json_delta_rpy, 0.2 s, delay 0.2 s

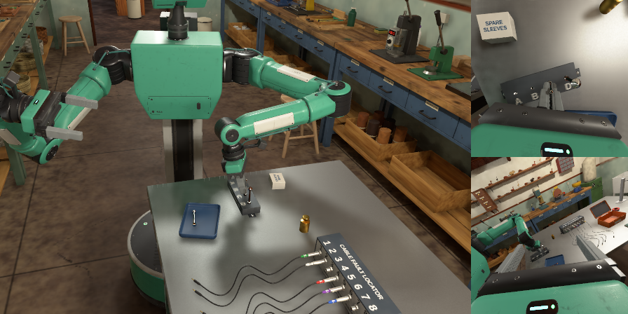R 674 -195 381, 7 98 -17, 97 -10 -20, 110. L 504 210 51, 7 25 -96, 97 -25 1, 2. Camera 1544 65 792, -85 10 -51, 9 100 4

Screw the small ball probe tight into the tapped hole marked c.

{"right": {"position": {"x": 0.0, "y": -0.1, "z": 0.0}}, "left": {"position": {"x": -1.3, "y": 2.3, "z": 0.0}, "rotation": {"roll": 0.2, "pitch": 0.0, "yaw": -24.4}, "grip": 0.00}}
